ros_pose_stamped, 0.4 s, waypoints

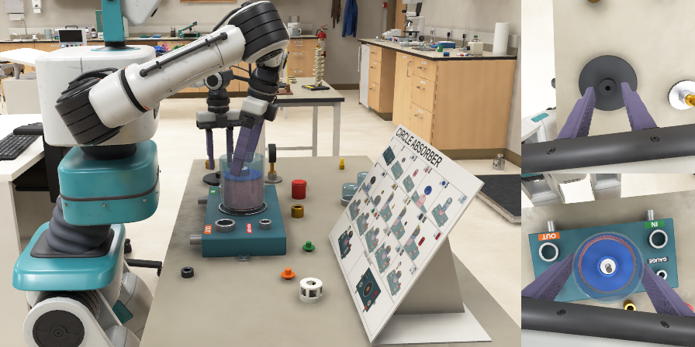R 332 57 157, -26 10 -96, 35 94 0, 106. L 300 421 54, 0 0 -100, 99 17 0, 45. Base. Camera 214 -1178 506, 12 95 -29, 99 -13 -1
right_pose: {position: {x: 0.3317, y: 0.0574, z: 0.1571}, orientation: {x: -0.174, y: -0.975, z: -0.025, w: 0.138}}
right_gripper: {position: 0.1064}
left_pose: {position: {x: 0.3003, y: 0.4214, z: 0.0542}, orientation: {x: 0.646, y: 0.764, z: -0.001, w: 0.002}}
left_gripper: {position: 0.0447}
base: {forward: 0.0000, left: 0.0000, turn_left: 0.000}

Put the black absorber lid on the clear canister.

right_pose: {position: {x: 0.3318, y: 0.0573, z: 0.1546}, orientation: {x: -0.174, y: -0.975, z: -0.024, w: 0.138}}
right_gripper: {position: 0.0990}
left_pose: {position: {x: 0.3003, y: 0.4215, z: 0.0502}, orientation: {x: 0.646, y: 0.764, z: -0.001, w: 0.002}}
base: {forward: -0.0001, left: 0.0000, turn_left: 0.000}
